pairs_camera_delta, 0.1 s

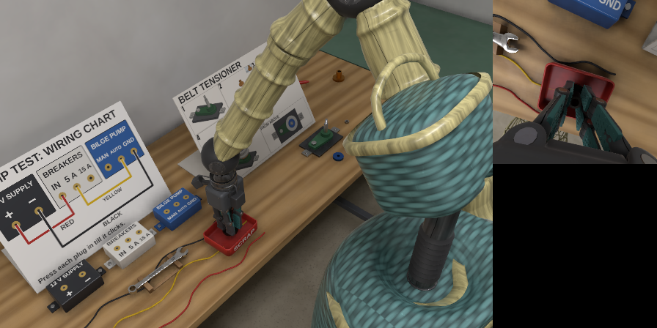R -43 149 1269, 6 73 68, 63 -56 54, 16. Base. Camera 1874, -6 -73 -69

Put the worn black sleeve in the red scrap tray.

position x=+1 y=+10 z=+10 rotation rx=+0.1 ry=-0.1 rz=+0.1 grip=-16 | base forward=+0 left=+0 turn_left=+0.0
